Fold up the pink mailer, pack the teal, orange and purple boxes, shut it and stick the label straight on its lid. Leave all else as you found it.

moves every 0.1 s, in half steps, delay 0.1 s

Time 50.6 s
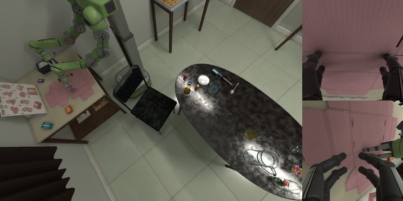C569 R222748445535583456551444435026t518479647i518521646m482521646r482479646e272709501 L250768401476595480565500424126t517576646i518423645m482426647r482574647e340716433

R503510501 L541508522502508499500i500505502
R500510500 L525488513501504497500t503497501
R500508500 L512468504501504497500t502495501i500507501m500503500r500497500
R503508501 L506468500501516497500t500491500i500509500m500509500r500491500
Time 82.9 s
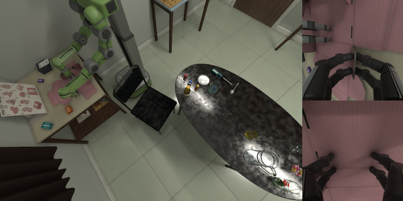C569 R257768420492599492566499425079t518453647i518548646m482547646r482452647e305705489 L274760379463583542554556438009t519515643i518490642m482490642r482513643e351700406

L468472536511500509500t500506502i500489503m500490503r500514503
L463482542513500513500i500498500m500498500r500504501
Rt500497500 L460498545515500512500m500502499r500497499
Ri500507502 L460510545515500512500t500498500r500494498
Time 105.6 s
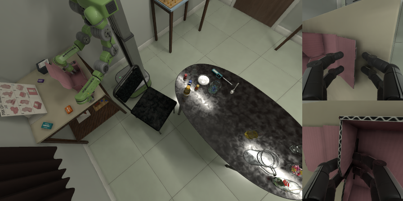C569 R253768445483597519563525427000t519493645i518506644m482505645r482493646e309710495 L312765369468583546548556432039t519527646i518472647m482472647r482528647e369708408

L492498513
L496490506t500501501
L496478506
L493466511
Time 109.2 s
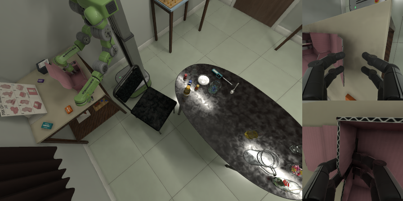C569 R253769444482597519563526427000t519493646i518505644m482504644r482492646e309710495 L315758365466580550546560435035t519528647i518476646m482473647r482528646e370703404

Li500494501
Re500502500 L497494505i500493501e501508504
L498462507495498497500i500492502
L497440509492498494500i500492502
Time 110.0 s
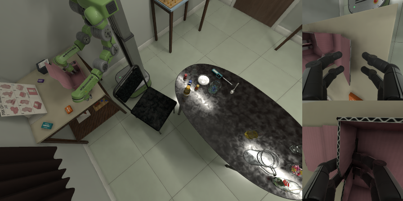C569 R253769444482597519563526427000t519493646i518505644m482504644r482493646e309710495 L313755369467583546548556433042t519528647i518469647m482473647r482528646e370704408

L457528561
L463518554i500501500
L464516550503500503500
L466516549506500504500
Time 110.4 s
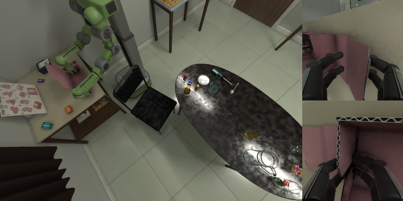C569 R253769444482597519563526427000t519493646i518505644m482504644r482493646e309710495 L305763381467583546548556433040t519528647i518472646m482473647r482528646e369710415

L471502539506500506500
L479486530506500506500
L483464525506500504500
L485452524
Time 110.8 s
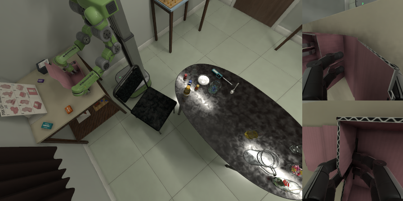C569 R253769444482597519563526427000t519493646i518505644m482504644r482492646e309710495 L299764388465580549546560435039t519528647i518472646m482473647r482528646e368711419

L482452527
L477456531
L474464536
L474472536
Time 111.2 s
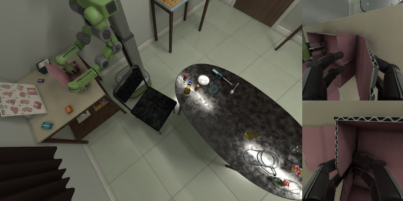C569 R253769444482597519563526427000t519493646i518505644m482504644r482492646e309710495 L295754394464579550546562436040t519529647i518472646m482473647r482529647e368708421

L482484527
Rt499530480i500464475r500543467 L492488513500500500500r500498500
L506472492492500494500t500498500
L518454473486500490500
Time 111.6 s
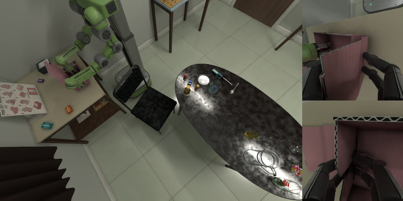C569 R253769445482597519563526427000t519493646i518505644m482504644r482492646e309710495 L291750399464579550546562436041t519529647i518472646m482473647r482529647e367707423

L535448453489500491500
L548456435r500498500
L555468425r500499500
L557480420
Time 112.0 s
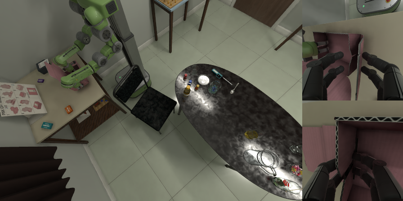C569 R253769445482597518563526427000t518493646i518505644m482504644r482493646e309710495 L298741390468584544549555432039t519528647i518472646m482473647r482528647e368700420

L556494422501500502500r500501500
L554506427503500501500t500501500
L549526437503500501500
L540544444503500501500
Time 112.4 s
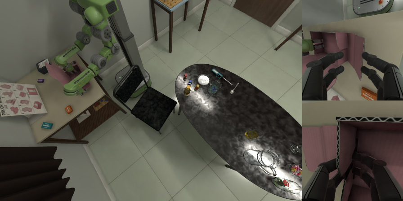C569 R253769445482597519563526427000t518493646i518505644m482504644r482493646e309710495 L310739374467583546548556433039t519527647i518472646m482473647r482528647e369695411

L528564463503500503500
L515574480503500503500
L504570499
L496554508501500502500
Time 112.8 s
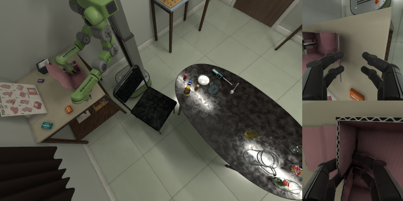C569 R253769444482597519563526427000t518493646i518505644m482504644r482493646e309710495 L316751365466580549547560435040t519528647i518472646m482473647r482528647e370700404

L495530510
hold
hold
hold
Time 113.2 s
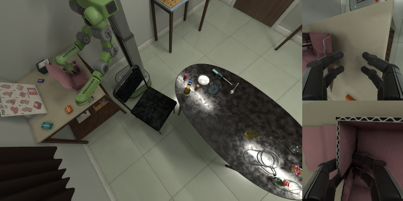C569 R253769445482597519563526427000t518493646i518505644m482504644r482493646e309710495 L315758366465580549546560435040t519528647i518472646m482473647r482528647e370705405

hold
L475520513503498501500i500499500m500499500
L452536527505498503500t500502500i500497500m500497500r500502500
L449526538511500509500t500503500r500503500
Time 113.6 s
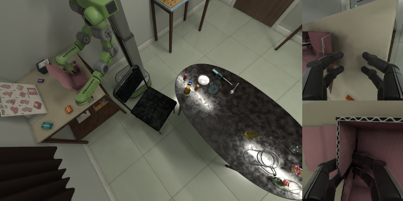C569 R253769444482597519563526427000t518493646i518505644m482504644r482493646e309710495 L314760366464579549546561436040t519528647i518472646m482472647r482528647e370706405

L458498546517500513500t500502500r500502500
L464476550520500516500t500504500i500496500m500496500r500504500
L465464552520500515500t500502500i500497500m500497500r500502500
L466464549516500511500t500505500i500494500m500495500r500505500
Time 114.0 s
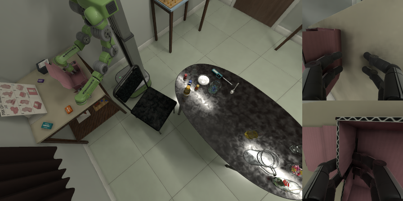C569 R253769444482597519563526427000t518493646i518505644m482504644r482493646e309710495 L303760377458569559540573444047t519532647i518469646m482469647r482531647e368708406

Rt500530479i500465476 L464468550511500507500i500494500
L463474553506500504500i500494500
L464478550i500495500m500498500
L466484549497500499500
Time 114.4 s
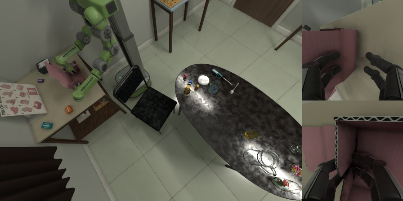C569 R253769444482597519563526427000t519493646i518505644m482504644r482493646e309710495 L296753387455563563537578449055t519536647i518465646m482465647r482535647e367707411

L468488544492500496500
L472492541486500490500
L474492536481498487500
L473494532474492492500i500497501
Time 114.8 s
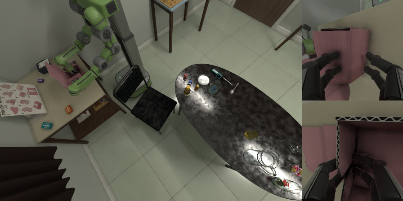C569 R253769445482597519563526427000t519493646i518505644m482504644r482493646e309710495 L290751395458569558540572444057t519536647i518463646m482467646r482535647e366707417

L473498526470484497500t500502500i500498501m500494501r500503500
L473502522470482504500m500494501
L478506516472482510500t500502500i500499500m500497500r500503500
L482512510475482513500t500503500i500498500m500497500r500503500
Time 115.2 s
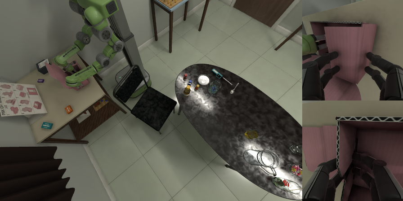C569 R253769445482597519563526427000t519493646i518505644m482504644r482493646e309710495 L284751399453579539547560435061t519537647i518460647m482462647r482537647e369710426

L485520505475482513500t500501500i500499500m500500499r500501500
L488526502470484510500i500501500
L489528499462484506500t500499500i500499500m500502500r500498500
L491528497460484507500t500493499i500510499m500509499r500490499
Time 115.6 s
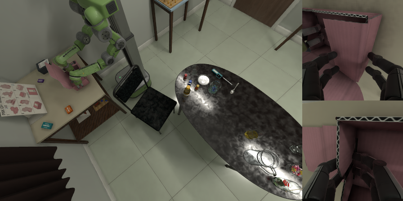C569 R253769445482597519563526427000t519493646i518505644m482504644r482493646e309710495 L281755399443581516551550430066t519540647i518458647m482461646r482539647e376716435

L492526496462486506500
Rm500464474r500543466 L496524493465488508500t500493499i500512499m500508499r500491499
L496520493466488511500t500493499i500511499m500507499r500493499
L495518491466490513500t500493499i500510499m500506499r500494499
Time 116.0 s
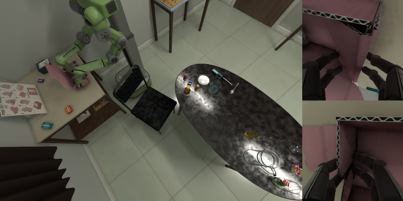C569 R253769445482597519563526427000t519493646i518505644m482504644r482493646e309710495 L280759398438578490555533424053t519534646i518464646m482470645r482529646e383721442

L497514491469492515500t500494500i500509500m500506500r500495500
L497512491469492515500t500493499i500509499m500506499r500494499
L497510491471492514500t500493499i500511499m500507499r500493499
L499506492477496506500t500493499i500512498m500509498r500491498
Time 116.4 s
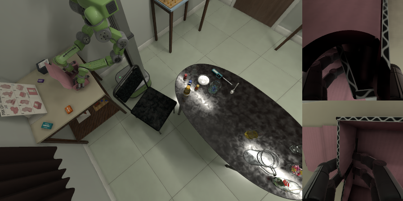C569 R253769445482597519563526427000t519493646i518505644m482504644r482493646e309710495 L279761395432567470557522421039t519526645i518471645m482477645r482522645e390725446

L502502493484498497500t500493499i500513498m500509499r500491498
L503500495487498494500t500492499i500513497m500509498r500491498
L503498495489500493500t500492498i500514496m500509498r500490497
L503496497489500493500t500491498i500513497m500510497r500489497
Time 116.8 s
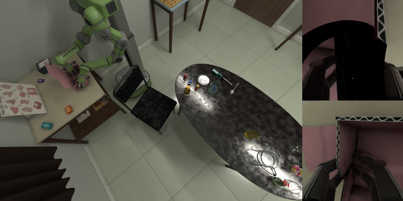C569 R253769445482597519563526427000t519493646i518505644m482504644r482493646e309710495 L279761394433564461558512420021t519518644i518481644m482485643r482514644e392726447

L503496497492500494500t500491498i500511497m500512496r500488496
L502498499492500494500t500492498i500508498m500513495r500488496
L502498499492500494500t500492498i500508497m500515494r500487495
L502498499494500496500i500508497m500516493r500487494
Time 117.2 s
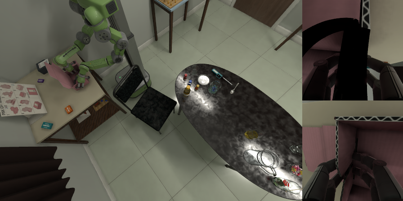C569 R253769445482597519563526427000t519493646i518505644m482504644r482493646e309710495 L279761393436564457558504419006t519512643i518490643m482489643r482510643e391726447

L502498499494500496500t500493497i500509497m500517493r500485494
L500504500t500493497i500510496m500518492r500484493
L501510502t500492496i500512495m500520491r500483492
L501510502t500491496i500513494m500520490r500481490
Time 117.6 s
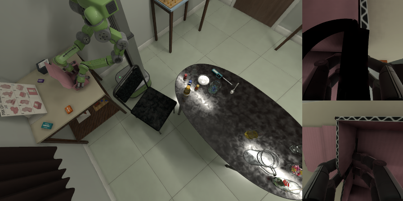C569 R253769445482597518563526427000t519493646i518505644m482504644r482493646e309710495 L280761393438564455558500419005t519510643i518490643m482490643r482510644e391727446

L499504503t500490495i500514494m500520489r500480489
L499498503m500521489r500478489
L499494503t500489494i500515493m500522488r500477487
L499490503t500488494i500516492m500523487r500476486
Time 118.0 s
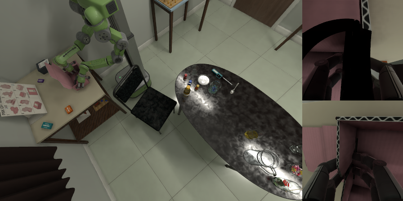C569 R253769445482597519563526427000t519493646i518505644m482504644r482493646e309710495 L280762393438564455559500419004t519510643i518490643m482490643r482510644e391727446

L499488503t500487493i500517491m500524486r500475485
Lt500488494i500516493m500524487r500476487
hold
Rt500531478i500465477m500464475 L500498500t500485492i500520490m500528483r500473483
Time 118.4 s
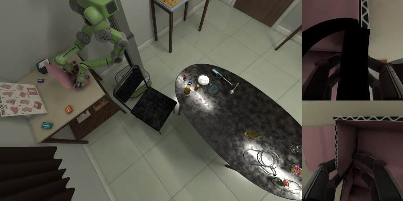C569 R253769445482597518563526427000t519493646i518505644m482504644r482493646e309710495 L279760393438564455558500419003t519510643i518491643m482490643r482509643e391726446

Lt500484491i500521489m500529482r500472482
Lt500488493i500515492m500524486r500476486
Lt499485492i500519490m500528483r500473484
Lt499482490i500523487m500531479r500469480
Lt500481489i500525486m500533478r500468479
L502498499t500483490i500522488m500531480r500470481
Lt500488494i500515493m500525486r500477487
Lt500485493i500519491m500528483r500473484
L500498500t500483490i500523487m500532479r500470480
L500502500499500503500t500480488i500527484m500535476r500466477
L502508499496500506500m500535475
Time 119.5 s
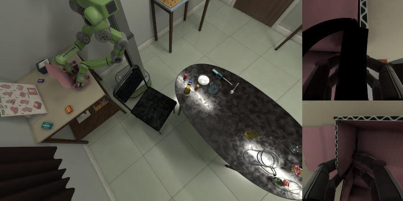C569 R253769445482597518563525427000t519493646i518505644m482504644r482493646e309710495 L280760393438564455558500419003t519510643i518491643m482490643r482509643e391726446

L503516501494498508500
L503516503494498508500
L503516503493500511500r500466476
L503522503489500512500
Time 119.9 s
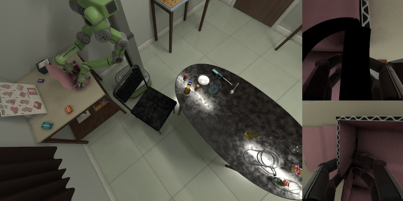C569 R253769445482597519563526427000t519493646i518505644m482504644r482493646e309710495 L280762393436561454559501419003t519509643i518491643m482491643r482509643e393727447

R503512503 L503526503489498512500t500480488i500530480m500532479r500467478
R503510503
R501508504 L504520499493496504500
R501504504 L501508497501496496500
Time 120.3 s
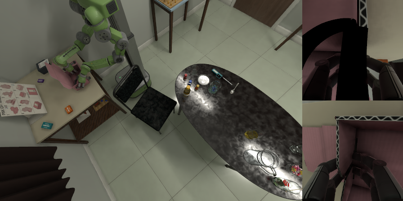C569 R253769444482597519563526427000t519493646i518505644m482504644r482493646e309709495 L280762393434560455557501418002t519510643i518491642m482491643r482510644e393727447

R507502502 L507502496502496493500
R516502497502498499500 L517502494
R523502492502496499500 L529502492498496501500
R528502489 L535502490498496501500
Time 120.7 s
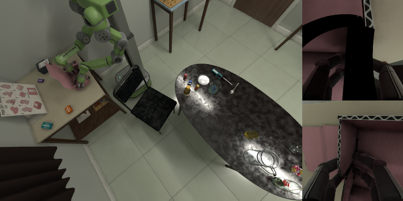C569 R254768444483597519563526427000t519493646i518505644m482505644r482493646e310709495 L281762392438565455559501419002t519510643i518491642m482491643r482509643e392727447

R526502489500496500500 L533502491
R520504491 L527502491500498500500
R513504496 L517502494t500489495i500516492m500518491r500482491
R508504497502498499500 L509502497499498498500t500501500i500501500m500501500r500499500
